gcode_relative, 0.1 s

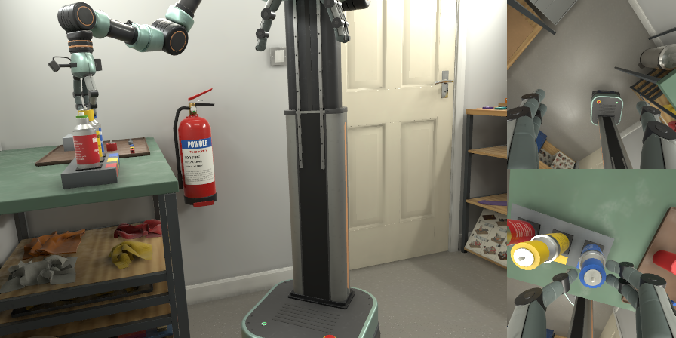R 514 -409 1023, 0 -1 -100, -40 -92 0, 40, tips 0 -29 146, 12 28 147, -12 28 147. L 596 233 1135, 0 0 -100, 0 -100 0, 126, tips 0 75 145, 12 -74 147, -12 -74 147. Base. Camera 1282 506 1058, -86 -48 -20, -47 88 -6

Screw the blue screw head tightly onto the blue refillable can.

T1 G91 G1 X-0.4 Y-0.3 Z0.4 A0.0 B0.0 C11.8 S40.1
